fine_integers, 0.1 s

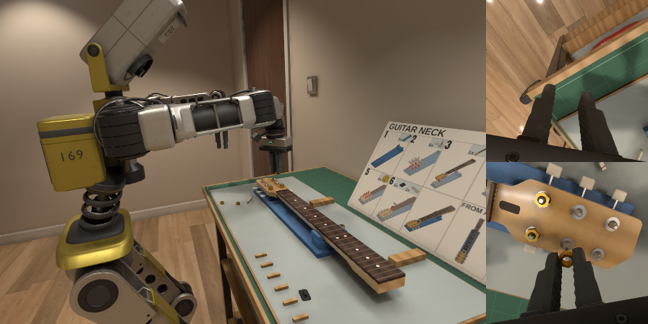R 523 32 110, -1 0 -100, -41 91 0, 13. L 437 346 164, 0 1 -100, 60 -80 0, 25. Base. Camera 39 -797 402, 38 89 -26, 91 -41 -8
52321,3183,11023,6607,-30639,-36,1315,43744,34585,16428,-29768,-9920,-90,2489,0,0,0

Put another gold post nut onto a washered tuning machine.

52539,3178,9223,6613,-30659,91,5,43767,34604,16390,-29767,-9921,-83,2489,-2,-7,-2
